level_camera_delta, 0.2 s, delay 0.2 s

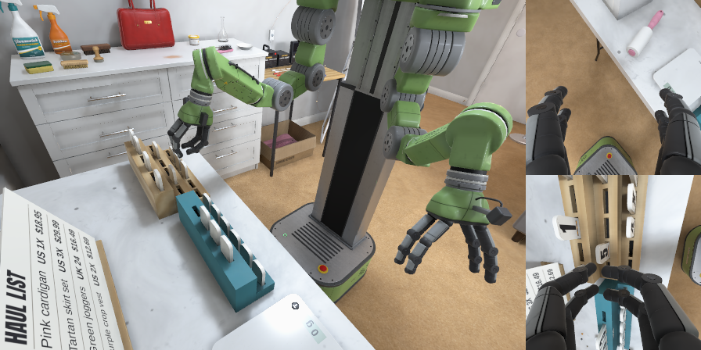R -197 449 703, -26 95 -18, 77 32 54, 8, tips 19 -31 147, 18 -7 134, -18 -7 134, -18 -31 146. L 359 424 309, -8 88 -47, -100 -8 4, 126, tips 18 74 147, 18 -74 147, -18 -74 147, -18 74 147. Base. Camera 611, 3 60 80, 100 -6 0

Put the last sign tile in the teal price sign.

R469504567500501500499t500500500i500500500m500500500r500500500 L500500500500500500500 B500500500
